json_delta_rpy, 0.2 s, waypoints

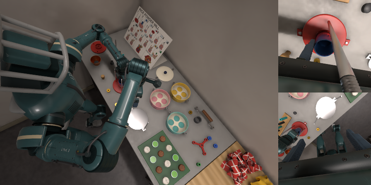R 416 -17 396, 0 0 -100, 0 -100 0, 110. L 352 238 70, -3 -3 -100, 50 -87 1, 51. Base. Camera 368 -306 1020, 10 43 -90, 100 -4 9

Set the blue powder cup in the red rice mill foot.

{"left": {"position": {"x": 0.0, "y": 0.0, "z": -6.0}, "grip": 0.37}}
